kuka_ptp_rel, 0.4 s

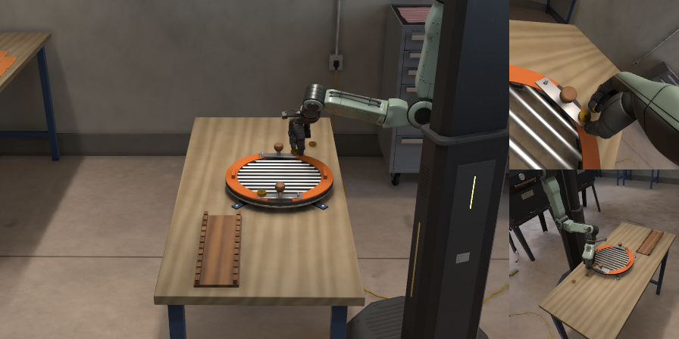R joints -65 -1 102 -35 -89 69, 361 340 69, -1 0 -100, 99 -13 -1, 30, tips 17 29 149, 30 78 149, 8 79 150, -13 49 79. Torso joints 803. Base. Camera -1755 1202 1140, 85 -28 -45, -32 -95 0

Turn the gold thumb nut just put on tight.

PTP_REL {A1 -2.63, A2 3.08, A3 -3.58, A4 -0.50, A5 -1.05, A6 2.42}
GRIP(27.7)
SET_thumb({thumb_x 3.4, thumb_y 3.2, thumb_z -1.5})
SET_index({index_x 1.4, index_y 2.5, index_z 0.3})
SET_middle({middle_x 0.1, middle_y 0.9, middle_z -0.3})
SET_ring({ring_x 0.0, ring_y 0.0, ring_z 1.3})
